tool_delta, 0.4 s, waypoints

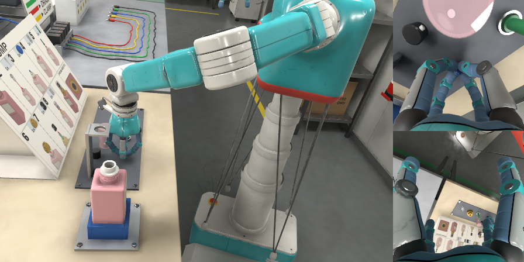R 123 232 1109, 0 100 0, -24 0 -97, 126, tips 0 -73 123, 72 0 123, 0 72 123, -72 0 123. L -118 564 701, 0 100 1, -8 -1 100, 6, tips 0 8 122, 10 0 121, 0 -11 122, -10 0 121. Base. Camera 591, 8 56 83, 99 -14 0

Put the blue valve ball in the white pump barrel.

R500500500 L501484380500500500494t500493496i493501496m500510495r507501496 B500500500
